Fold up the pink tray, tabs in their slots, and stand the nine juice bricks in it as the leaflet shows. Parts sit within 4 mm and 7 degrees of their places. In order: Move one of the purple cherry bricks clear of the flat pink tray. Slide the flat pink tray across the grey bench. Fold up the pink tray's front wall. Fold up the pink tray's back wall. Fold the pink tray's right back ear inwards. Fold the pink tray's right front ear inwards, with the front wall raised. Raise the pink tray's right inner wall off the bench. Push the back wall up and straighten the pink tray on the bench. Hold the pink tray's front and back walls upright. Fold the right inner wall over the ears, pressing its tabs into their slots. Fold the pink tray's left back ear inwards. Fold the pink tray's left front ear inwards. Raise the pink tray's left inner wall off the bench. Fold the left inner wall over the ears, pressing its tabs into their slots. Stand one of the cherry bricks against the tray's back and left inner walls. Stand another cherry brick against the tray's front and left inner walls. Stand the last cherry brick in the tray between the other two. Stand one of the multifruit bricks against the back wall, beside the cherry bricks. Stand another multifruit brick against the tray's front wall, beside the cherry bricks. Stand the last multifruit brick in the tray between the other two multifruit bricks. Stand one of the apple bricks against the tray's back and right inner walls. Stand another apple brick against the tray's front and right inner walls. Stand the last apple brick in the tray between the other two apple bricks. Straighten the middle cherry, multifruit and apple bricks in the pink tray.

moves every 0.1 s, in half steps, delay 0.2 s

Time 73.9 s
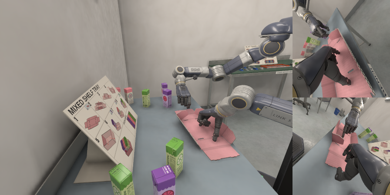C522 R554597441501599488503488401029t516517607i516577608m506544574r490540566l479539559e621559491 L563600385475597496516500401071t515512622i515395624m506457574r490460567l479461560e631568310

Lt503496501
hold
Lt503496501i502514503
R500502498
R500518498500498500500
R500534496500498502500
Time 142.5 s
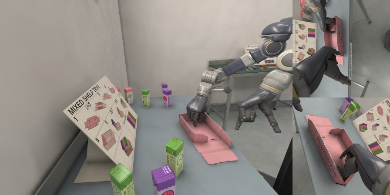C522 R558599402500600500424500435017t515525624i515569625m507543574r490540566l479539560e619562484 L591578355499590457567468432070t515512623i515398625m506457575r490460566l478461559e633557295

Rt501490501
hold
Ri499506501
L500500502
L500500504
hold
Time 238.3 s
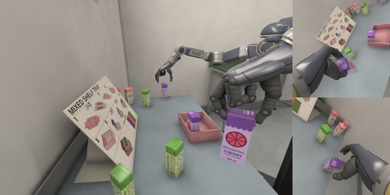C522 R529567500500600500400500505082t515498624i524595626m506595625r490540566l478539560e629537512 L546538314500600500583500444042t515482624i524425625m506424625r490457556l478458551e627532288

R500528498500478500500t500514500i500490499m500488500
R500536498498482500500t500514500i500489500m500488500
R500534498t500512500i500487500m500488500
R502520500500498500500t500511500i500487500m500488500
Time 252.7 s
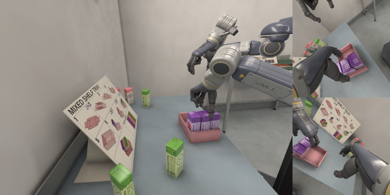C522 R565538424500600500400500491062t515508625i523585625m506585625r490540566l479539559e608520495 L555566377501600500511500401082t515502625i523404626m506405626r490460566l478461559e612548313

L486438400500458500500
L484436392500456500500
L482436392498456500500e521462456
L482440400498458500500e521460460
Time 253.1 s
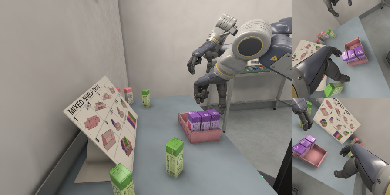C522 R565538423500600500400500491062t515508625i523585625m506585625r490540566l479539559e608520495 L551553357501600500538500407082t515502625i523404626m506405626r490460566l479461559e615543304

L485446410500462500500e516462468
L489458430500470500500
L493468450498478500500
L498482474
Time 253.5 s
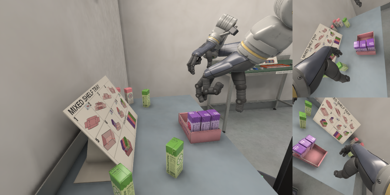C522 R565538423500600500400500491062t515508625i523585625m506585625r490540566l479539559e608520495 L547540336501600501564500423082t515502625i523405626m506405626r490460566l479461559e620535295

hold
L502498502500500502500
hold
hold
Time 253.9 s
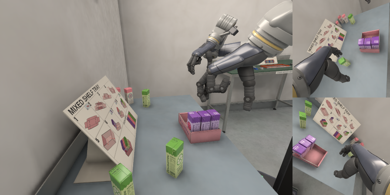C522 R565538423500600500400500491062t515508625i523585625m506585625r490540566l479539559e608520495 L546537331501600500569499428082t515502625i523405626m506405626r490460566l479461559e621532293

B503498494
B507494484
B512490472
B517485461
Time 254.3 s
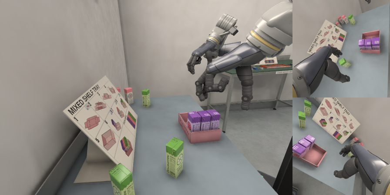C522 R565537425500600500400500493062t515508625i523585625m506585625r490540566l479539559e608520496 L545537332500600500569500427082t515502625i523405626m506405626r490460566l479461559e620532294

B522481451
B525478443
L502498504 B528476436
B530473431
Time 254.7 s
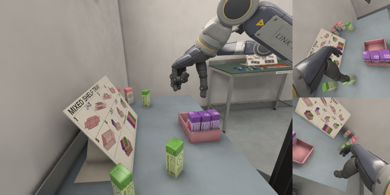C522 R560538449500600500400500506062t515508625i523585625m506585625r490540566l479539559e613520511 L529537360500600500558500419082t515502625i523405626m506405626r490460566l479461559e601532309

B531472427
B532471425
B532471424
B532471426
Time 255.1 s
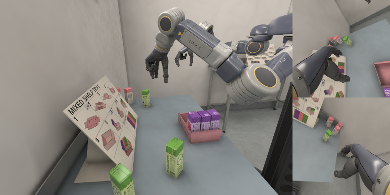C522 R561538489500600500404500527062t515508625i523585625m506585625r490540566l479539559e625520537 L510537409500600500539500408082t515502625i523405626m506405626r490460566l479461559e571532342

B531472429
B528474434
B525478441
B522481449
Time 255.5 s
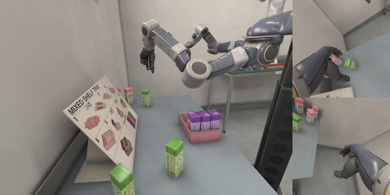C522 R571538529500600500413500548062t515508625i523585625m506585625r490540566l479539559e644520562 L504537463500600500517500402082t515502625i523405626m506405626r490460566l479461559e547532385

B518484458
B514488469
B509493480
B504497491
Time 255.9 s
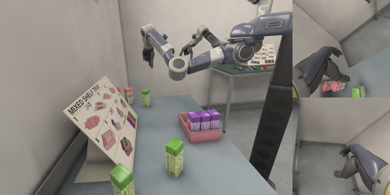C522 R583538554500600500421500561062t515508625i523585625m506585625r490540566l479539559e662520576 L506537498500600500503500400082t515502625i523405626m506405626r490460566l479461559e537532417

hold
hold
hold
hold
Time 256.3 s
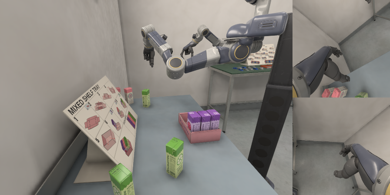C522 R585538557500600500422500563062t515508625i523585625m506585625r490540566l479539559e666520579 L507537504500600500500500400082t515502625i523405626m506405626r490460566l479461559e535532425

hold
hold
hold
hold
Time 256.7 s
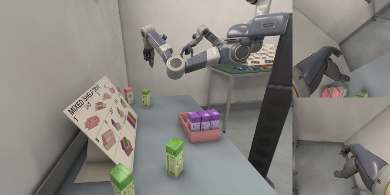C522 R585538558500600500422500563062t515508625i523585625m506585625r490540566l479539559e666520579 L507537504500600500500500400082t515502625i523405626m506405626r490460566l479461559e535532425

hold
L480512491500490500500
L455530482500480500500
L433544472500472500500
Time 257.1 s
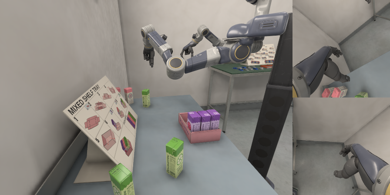C522 R585538557500600500422500563062t515508625i523585625m506585625r490540566l479539559e666520579 L506537503500600500501500400082t515502625i523405626m506405626r490460566l479461559e535532425

L415554467500464500500
L404562461500458500500
L399566460500456503500e503512489
L401562461500458503500
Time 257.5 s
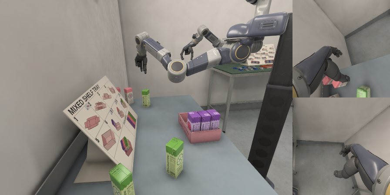C522 R585538557500600500422500563062t515508625i523585625m506585625r490540566l479539559e666520579 L490548497501600500525500403082t515502625i523405626m506405626r490460566l479461559e536536422

L408558463500460503500
L429546471500468503500
L451532480501478501500
L469518488501486501500
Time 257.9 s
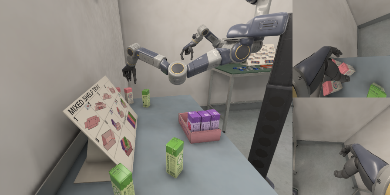C522 R585538557500600500422500563062t515508625i523585625m506585625r490540566l479539559e666520579 L468562489500600500554499416082t515502625i523405626m506405626r490460566l479461559e537538421

L483510494499490501500
L494502497
hold
hold
